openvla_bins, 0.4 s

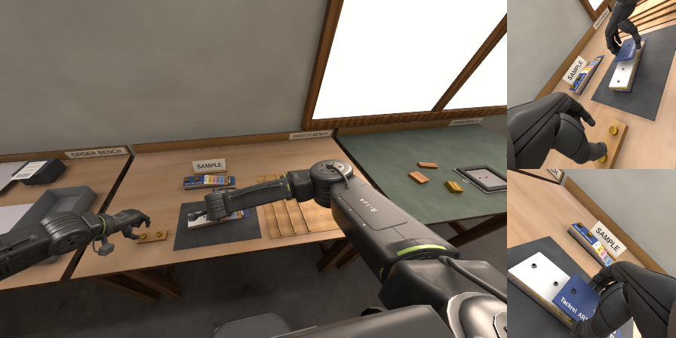R -138 160 643, -4 72 69, -26 -68 69, 52, tips 13 6 104, 18 71 105, 4 71 105, -11 71 102, -23 67 92. L -361 200 549, 0 71 70, -35 66 -67, 17, tips 13 -19 104, 13 -60 105, 5 -37 63, -8 -34 56, -18 -33 51. Base. Camera 625, 0 -71 -71

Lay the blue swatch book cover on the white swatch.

87 138 127 128 128 128 118 128 128 128 128 128 128 128 128 128 128 128 128 128 128 128 128 128 128 128 128 128 52 128 128 128 128 128 128 128 128 128 128 128 128 128 128 128 128 128 128
